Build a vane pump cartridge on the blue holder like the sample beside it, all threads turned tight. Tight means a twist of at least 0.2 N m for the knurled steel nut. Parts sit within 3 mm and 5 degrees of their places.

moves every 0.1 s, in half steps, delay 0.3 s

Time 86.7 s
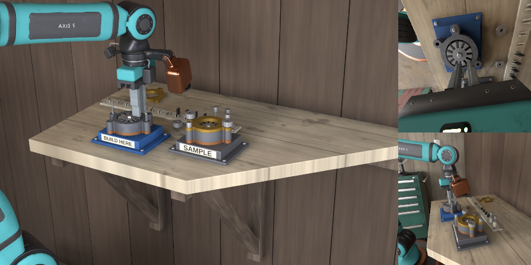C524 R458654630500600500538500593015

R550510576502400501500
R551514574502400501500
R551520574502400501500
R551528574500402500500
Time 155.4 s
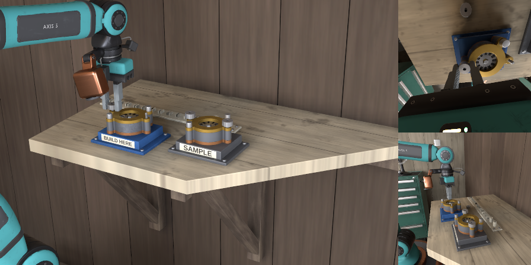C524 R440655636500600500591500459025

R498496499500464500509
R498498499500426500500
R500498500500396500500
R501500498500372500500
R501498498500364500500
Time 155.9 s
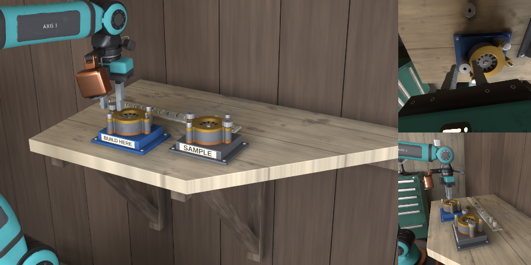C524 R440654636500600500595500470034

R499498498500362500500
R498498499500362500500
R498498499500362500500
R499498498502362501500
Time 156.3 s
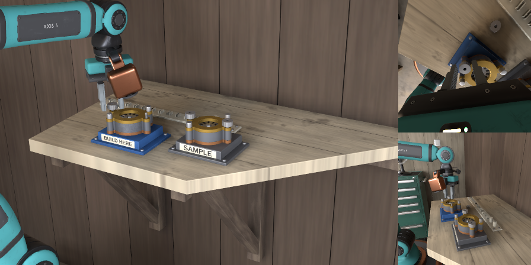C524 R440654636500600500591500541034

R501498498502362501500
R501498498502362501500
R501498498500362500500
R499498498500362500500
